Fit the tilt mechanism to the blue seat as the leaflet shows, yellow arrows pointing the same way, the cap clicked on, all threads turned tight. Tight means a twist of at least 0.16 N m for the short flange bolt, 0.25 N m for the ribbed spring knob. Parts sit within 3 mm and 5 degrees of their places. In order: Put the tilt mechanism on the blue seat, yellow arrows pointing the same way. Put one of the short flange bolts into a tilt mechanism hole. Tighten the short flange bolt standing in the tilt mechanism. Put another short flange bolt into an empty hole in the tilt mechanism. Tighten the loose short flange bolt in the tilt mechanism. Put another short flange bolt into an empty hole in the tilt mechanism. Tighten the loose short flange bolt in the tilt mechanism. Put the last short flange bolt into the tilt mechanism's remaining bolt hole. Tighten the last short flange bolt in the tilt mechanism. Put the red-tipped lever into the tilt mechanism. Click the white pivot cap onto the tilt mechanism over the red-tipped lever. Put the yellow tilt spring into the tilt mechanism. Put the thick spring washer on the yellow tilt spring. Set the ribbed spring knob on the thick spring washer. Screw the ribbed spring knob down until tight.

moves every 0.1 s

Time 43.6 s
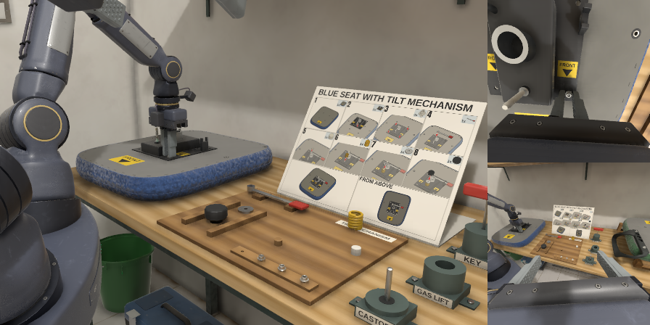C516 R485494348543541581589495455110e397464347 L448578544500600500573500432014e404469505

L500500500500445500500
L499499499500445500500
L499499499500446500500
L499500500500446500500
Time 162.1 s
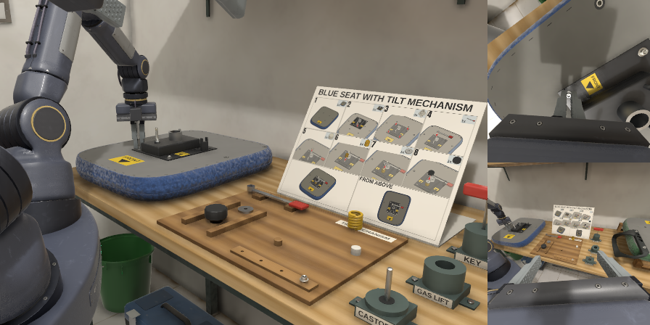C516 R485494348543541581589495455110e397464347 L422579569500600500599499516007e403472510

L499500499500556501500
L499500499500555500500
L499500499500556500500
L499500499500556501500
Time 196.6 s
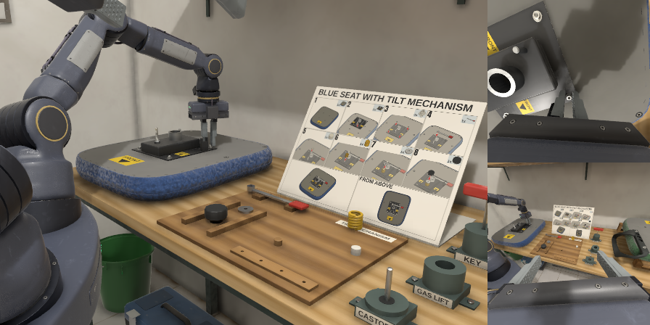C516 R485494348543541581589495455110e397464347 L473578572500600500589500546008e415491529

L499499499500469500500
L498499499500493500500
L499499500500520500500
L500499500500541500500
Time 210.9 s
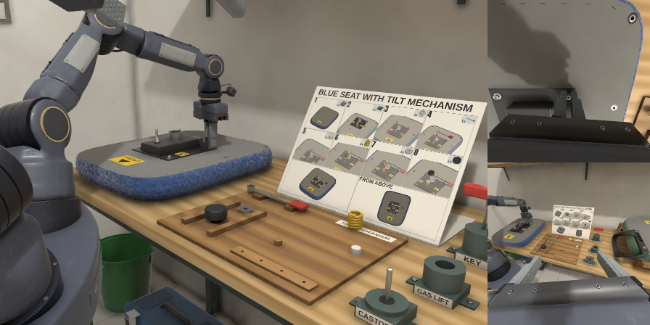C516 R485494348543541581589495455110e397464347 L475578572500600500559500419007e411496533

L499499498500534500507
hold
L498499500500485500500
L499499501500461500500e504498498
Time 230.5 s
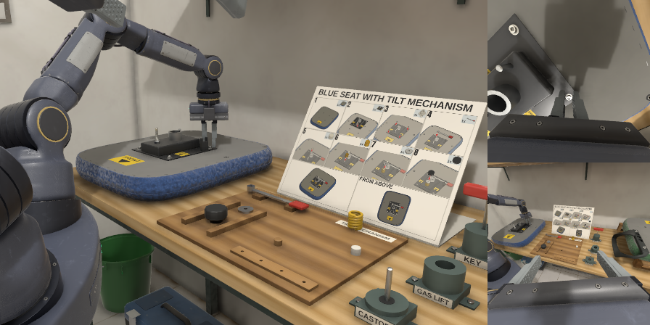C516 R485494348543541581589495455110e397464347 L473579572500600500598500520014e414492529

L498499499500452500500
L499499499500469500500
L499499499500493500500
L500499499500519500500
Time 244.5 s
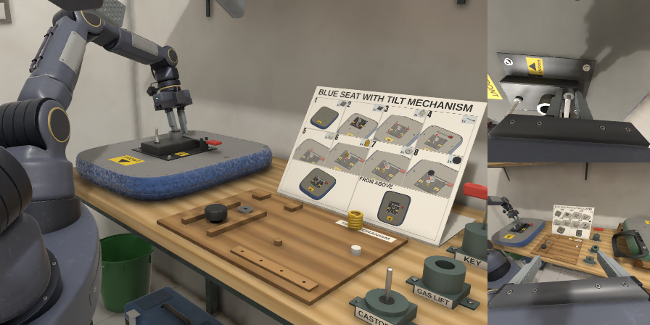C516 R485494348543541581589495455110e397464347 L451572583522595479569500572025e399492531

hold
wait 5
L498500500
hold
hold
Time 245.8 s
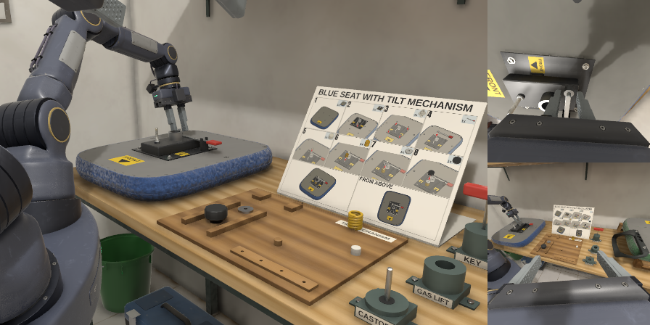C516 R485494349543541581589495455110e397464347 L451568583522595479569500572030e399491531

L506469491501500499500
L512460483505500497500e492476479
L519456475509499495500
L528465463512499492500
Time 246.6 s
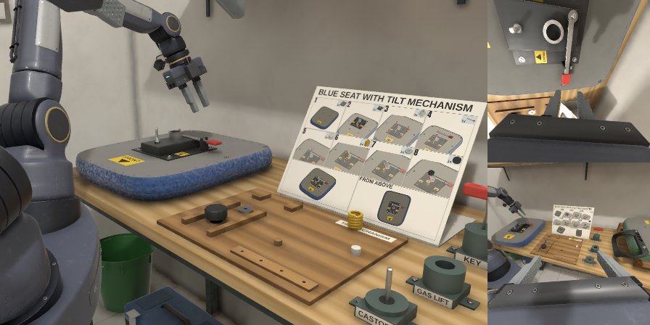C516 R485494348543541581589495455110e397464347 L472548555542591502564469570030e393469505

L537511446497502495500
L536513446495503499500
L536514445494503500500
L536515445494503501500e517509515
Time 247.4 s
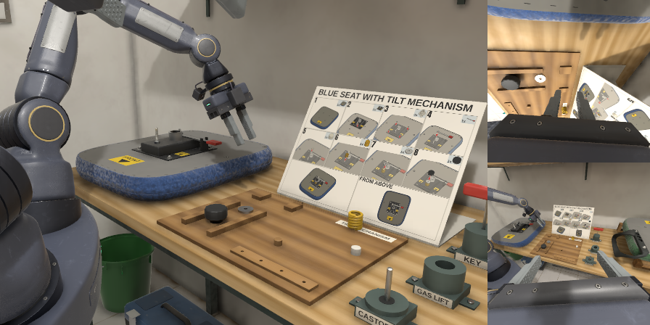C516 R485494348543541581589495455110e397464347 L503561507542589485569478569030e409474511

L535514446494502502500
L535515445494503502500e544517502
L535515445494503503500e546519499
L534514446495503503500e547519493
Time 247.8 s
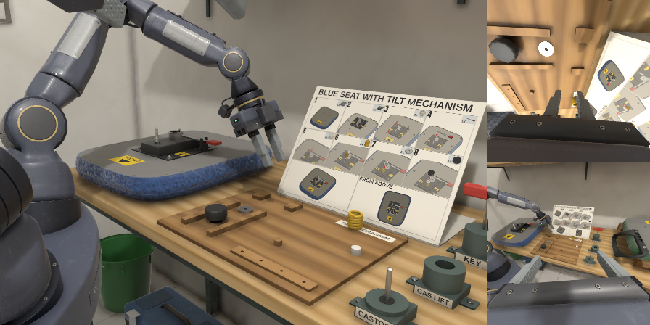C516 R485494348543541581589495455110e397464347 L519568483538589476573488568030e428481512

L534514446495503503500
L534515446495502502500
L534516446495502501500
L531515451495502499500
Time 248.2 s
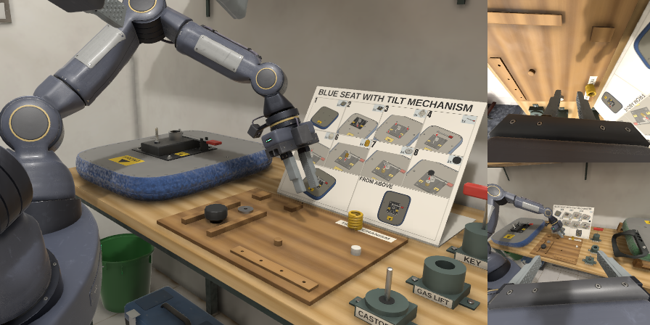C516 R486494348543541581589495455110e397464347 L534575459533589468576496565030e448490504

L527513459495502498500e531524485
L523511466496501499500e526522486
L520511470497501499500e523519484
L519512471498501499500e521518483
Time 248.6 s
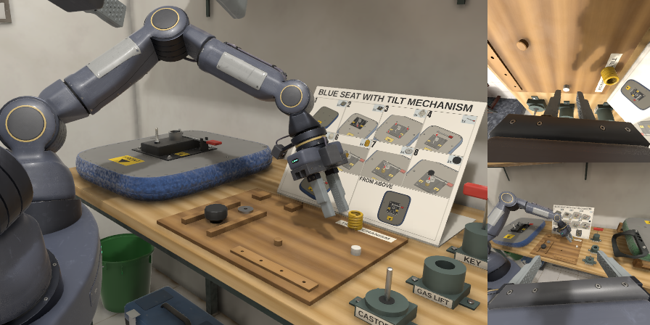C516 R486494348543541581589495455110e397464347 L544580445533587463577499564030e460499496

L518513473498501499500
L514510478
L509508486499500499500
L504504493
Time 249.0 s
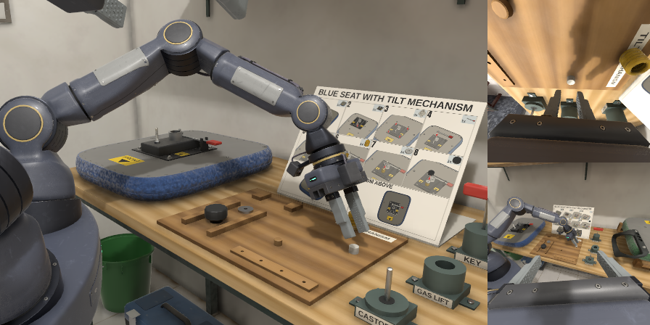C516 R486494348543541581589495455110e397464347 L551585433533586460578500563030e467505490

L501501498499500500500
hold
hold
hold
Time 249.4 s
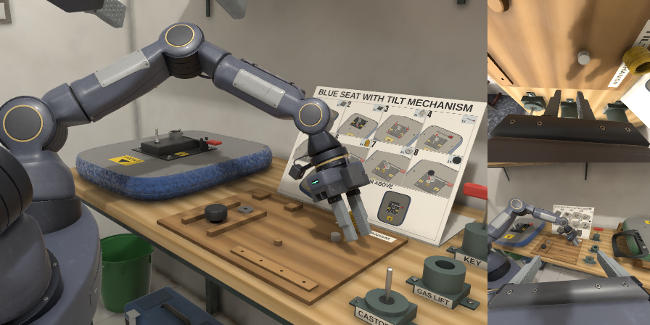C516 R486494348543541581589495455110e397464347 L552586432533585459578500563030e468506489

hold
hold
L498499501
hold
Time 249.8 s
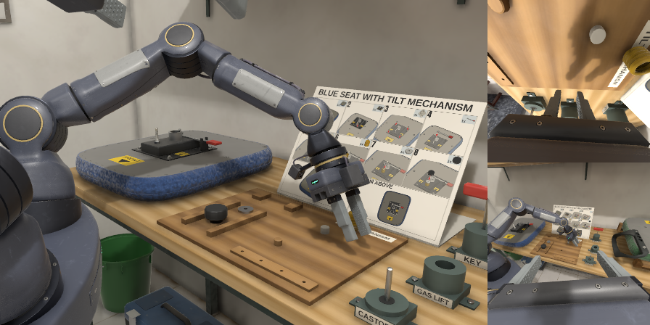C516 R486494348543541581589495455110e397464347 L551586433533585459578500563030e468506490

L499499501
hold
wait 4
L496496507
L493493515500501500500
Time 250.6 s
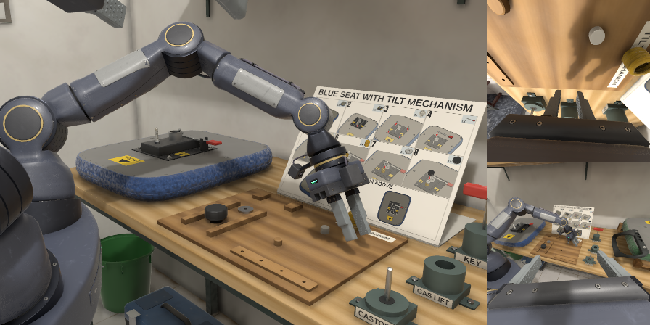C516 R486494348543541581589495455110e397464347 L551585434533585459578500563030e467506490

L488492527501501500500
L484493536501501500500
L483498539501501501500
L484504536e485501526
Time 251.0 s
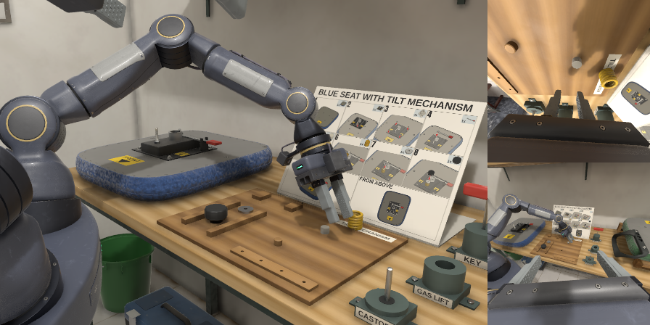C516 R485494348543541581589495455110e397464347 L545583448532586460579500562030e461502500

L487507527500501501500
L491506518500501500500
L495503508
hold
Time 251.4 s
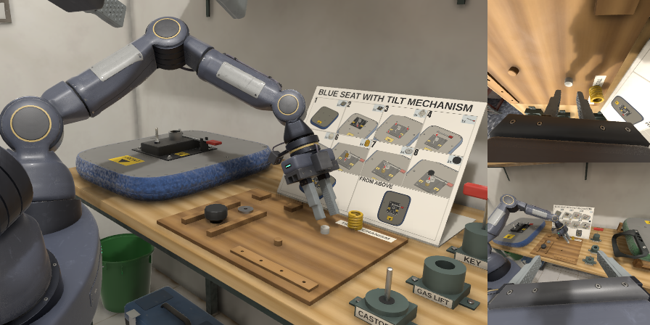C516 R486494348543541581589495455110e397464347 L542586456531586460579500561030e457503506

hold
hold
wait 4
L499507499
L499515499
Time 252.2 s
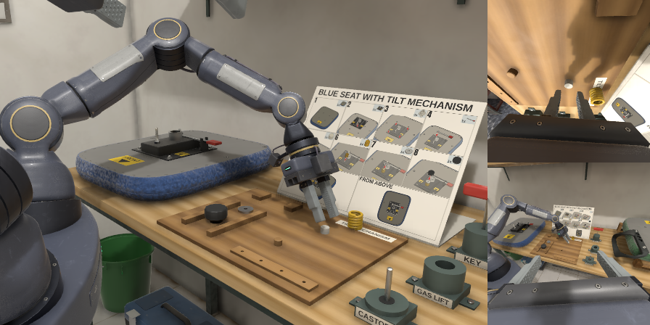C516 R485494348543541581589495455110e397464347 L541588456531586460579500561030e458503506

L499517499
L498514500
L498508500
hold
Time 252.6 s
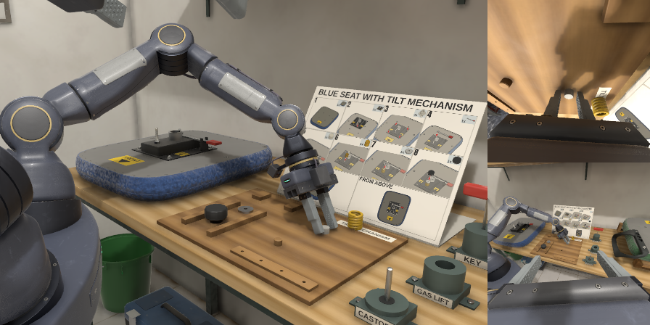C516 R486494348543541581589495455110e397464347 L541593456531586460579500561030e459506506

hold
L499499500500500500470
hold
hold
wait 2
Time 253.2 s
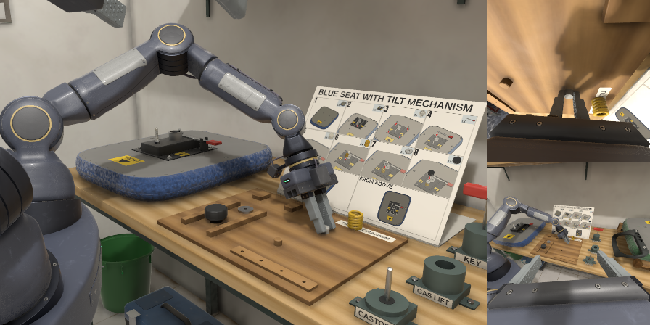C516 R486494348543541581589495455110e397464347 L541593456531586460579500561017e459506506

hold
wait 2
L498492502
L495485507500498500500
L486480520500494500500
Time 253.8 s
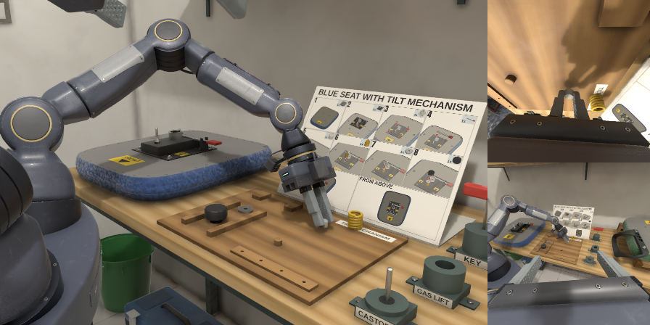C516 R486494348543541581589495455110e397464347 L540589458532586461578500563017e458504507

L476479533500489500500
L469476544500487500500e460470518
L465476549500486500500e455471518
L463476552500486500500e451472515
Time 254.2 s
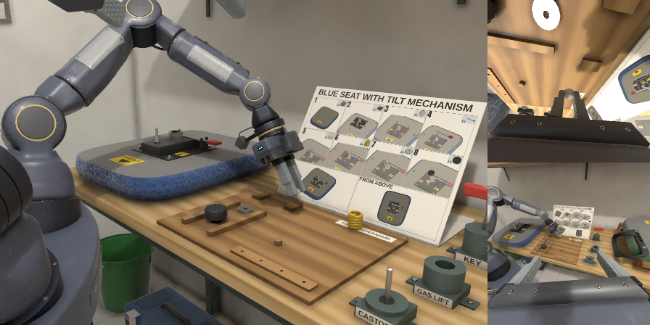C516 R485494348543541581589495455110e397464347 L526579478539586468564500577017e441491514

L463478551500487501500e452476510
L463480551500485501500e453477504
L463482552500482500500e454477499
L463483553500481500500e457479495
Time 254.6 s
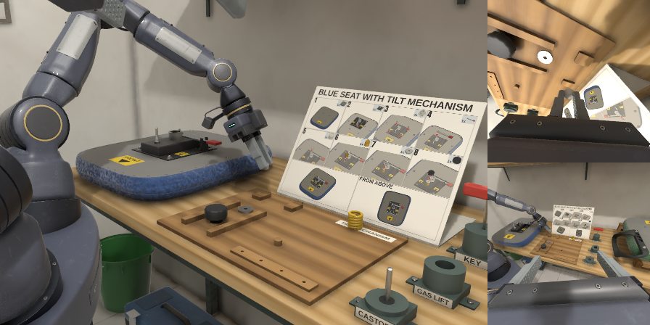C516 R486494348543541581589495455110e397464347 L511571500546586478543500590017e420480516

L461483555500481500500e458481491
L461484554500483500500e461484489
L462485552500484501500e467487488
L462486554500483501500
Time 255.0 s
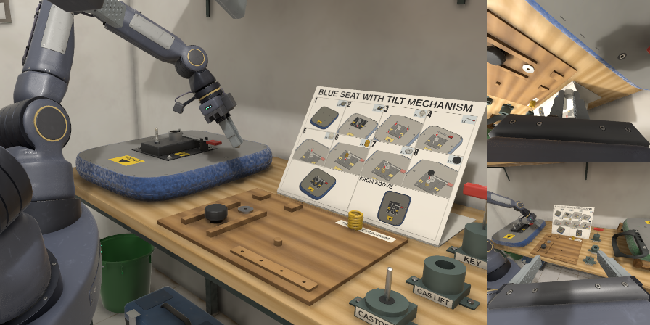C516 R485494348543541581589495455110e397464347 L494564524550586491518500598017e403473512

L461488554501484500500
L460489555501483500500
L460491555500483500500
L460494556500483500500
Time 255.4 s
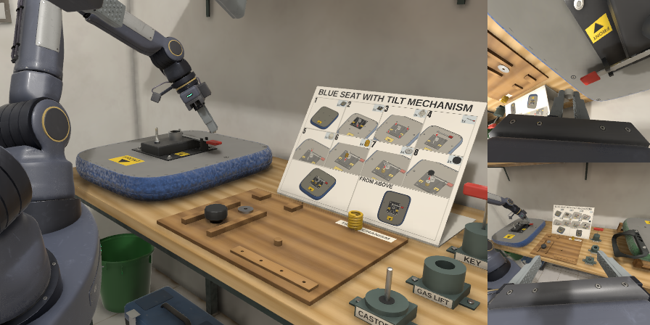C516 R485494348543541581589495455110e397464347 L477560548551586504493500600017e394469506

L459497556500483500500
L459500555500483500500
L461503554501484500500e494506509
L463506550501485501500
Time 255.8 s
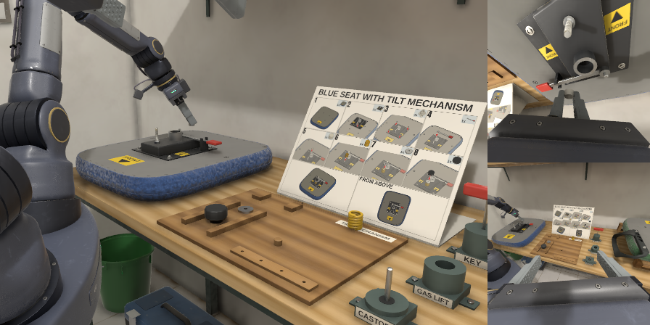C516 R485494348543541581589495455110e397464347 L462560569549586514471500596017e392470508

L467507543500487500500
L477505530500491500500
L485504520500494500500
L493501509
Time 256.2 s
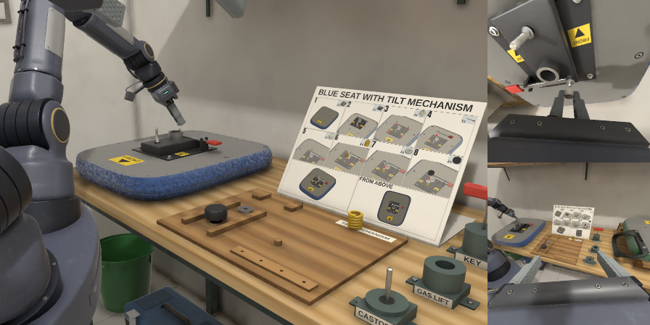C516 R485494348543541581589495455110e397464347 L451563584546586521457500590017e391473512

L498500502501499500500
hold
hold
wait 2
L501500498
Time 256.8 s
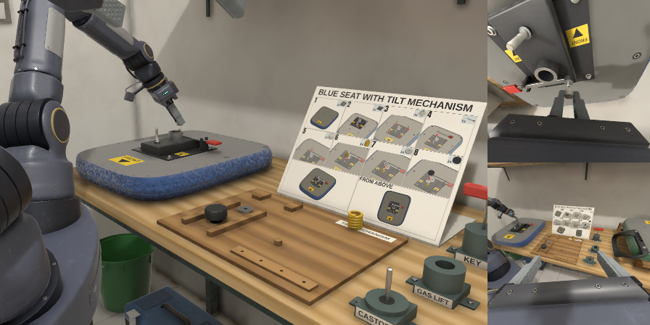C516 R485494348543541581589495455110e397464347 L451563584546586522457500590017e391473512

hold
L501499499
hold
hold
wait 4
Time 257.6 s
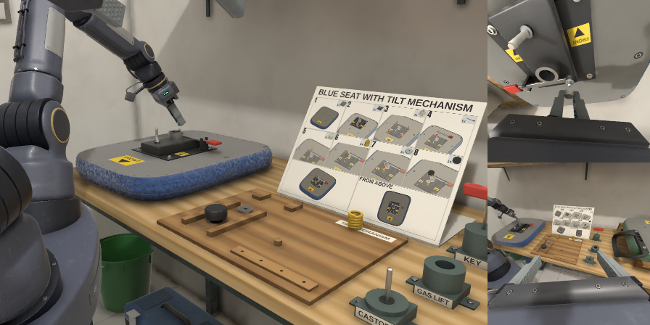C516 R485494348543541581589495455110e397464347 L452563584546586522457500590017e391473512

L499503499
L498507499
L498508499
L499506499
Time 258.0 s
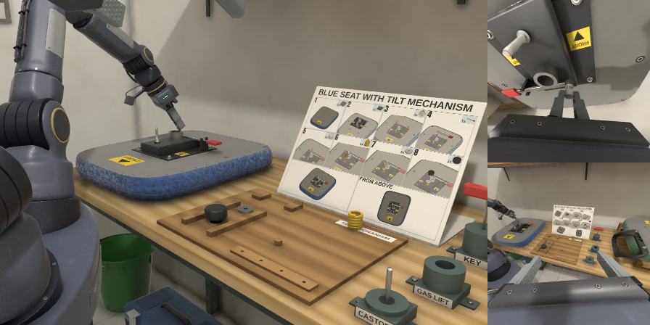C516 R485494348543541581589495455110e397464347 L451566584546586522457500590017e391474513

L500505499
L500506499
L500504500
L500501500499500500500
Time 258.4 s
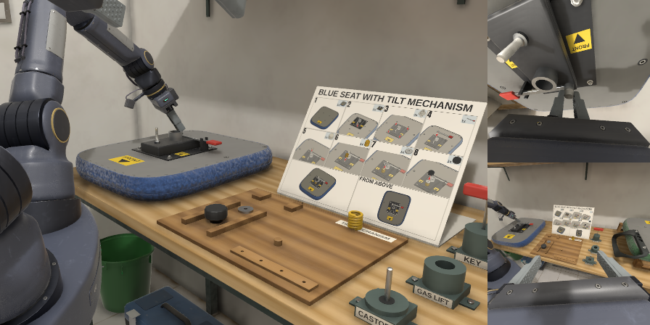C516 R485494348543541581589495455110e397464347 L451568584546586522457500590017e391475514

hold
hold
L501503500
L501506500
L502510500
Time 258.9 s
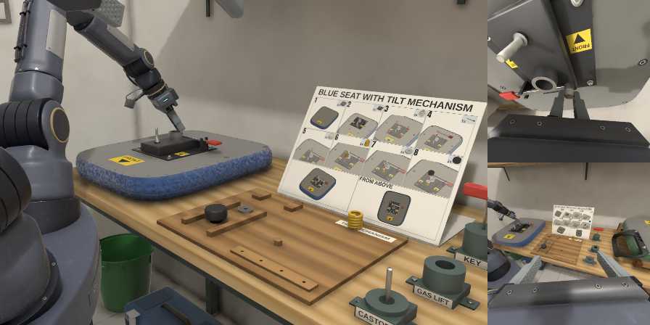C516 R485494348543541581589495455110e397464347 L451568584546586522457500590017e391475515

L503513501
hold
hold
L502509500
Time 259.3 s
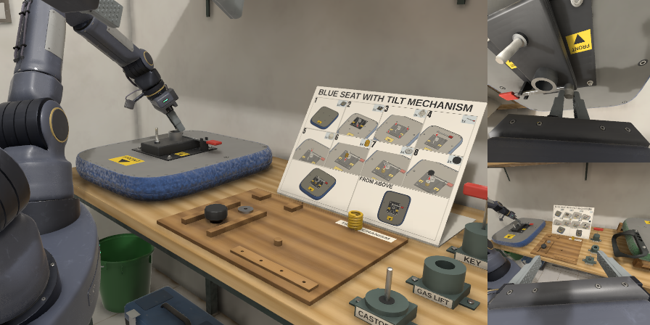C516 R485494348543541581589495455110e397464347 L451568584546586523457500590017e391475515

L501505500
L500501499
L500498499
hold
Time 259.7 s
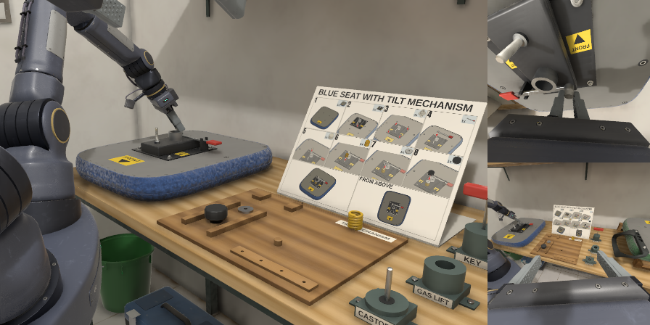C516 R485494348543541581589495455110e397464347 L451568584546586522457500590017e391475514

L500497499
hold
hold
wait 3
L500497499501500500511
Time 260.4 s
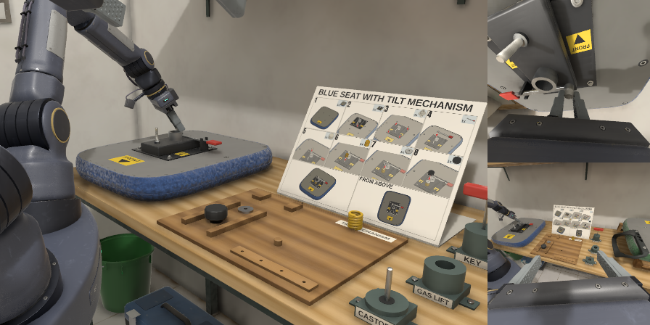C516 R485494349543541581589495455110e397464347 L451568584546586521457501590017e391475515

hold
hold
hold
hold
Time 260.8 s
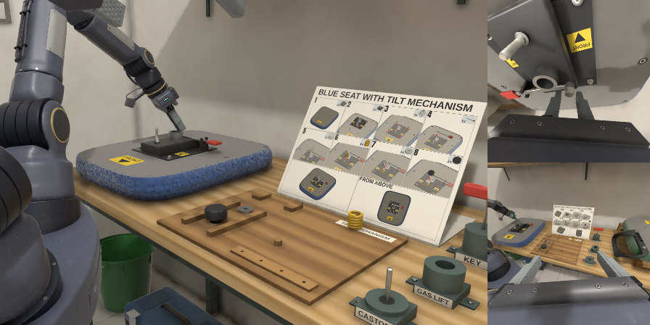C516 R485494348543541581589495455110e397464347 L451567584546586522457500590028e391475514

hold
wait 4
L499500500
hold
hold
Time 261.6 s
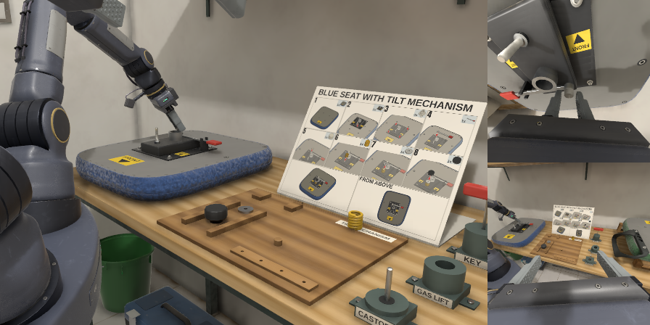C516 R485494348543541581589495455110e397464347 L451568584546586522457500590028e391475514

hold
L500492499
L502484497500500500518
L510478488500502500500
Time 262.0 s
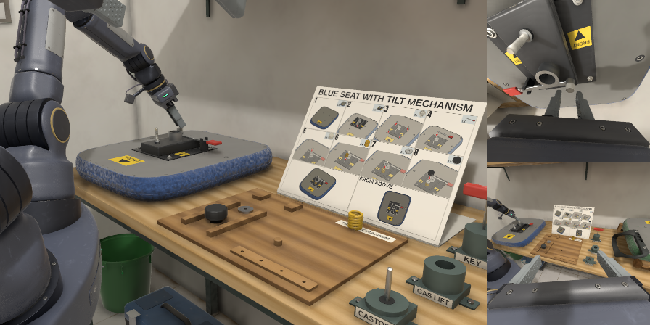C516 R485494348543541581589495455110e397464347 L452564583546586522457500590028e391474513

L520477477500505500500
L532483464500507500500
L539492456500508500500
L543499452500511500500e503497495
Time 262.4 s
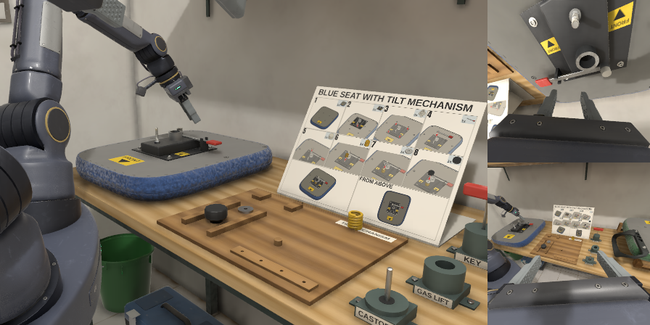C516 R485494348543541581589495455110e397464347 L464558570547586518465500594046e393469506

L543503452500513499500e504500501
L542506451500513499500e508502504
L543507451500513499500e512504506
L543508451500512500500e515506509
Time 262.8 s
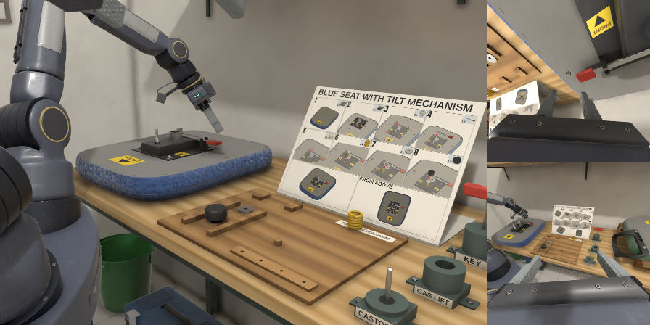C516 R485494348543541581589495455110e397464347 L483560548551586508484500599046e396470508

L542508452500511500500e519506510
L542508452500511499500
L542508452499511499500
L543508451499511499500
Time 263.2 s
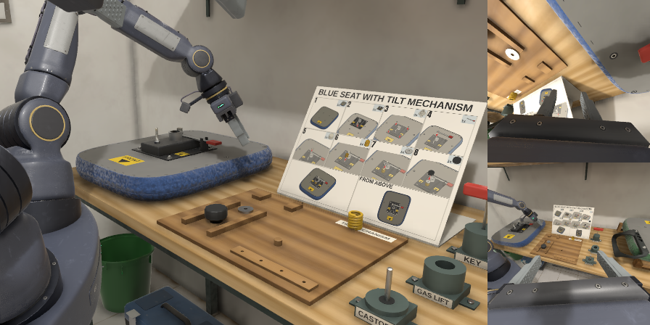C516 R485494348543541581589495455110e397464347 L503565525551586498503500600046e406473511

L543508452500511499500
L542508452500511500500e540508495
L540508453500511500500e542507488
L541508451500511499500e543508485
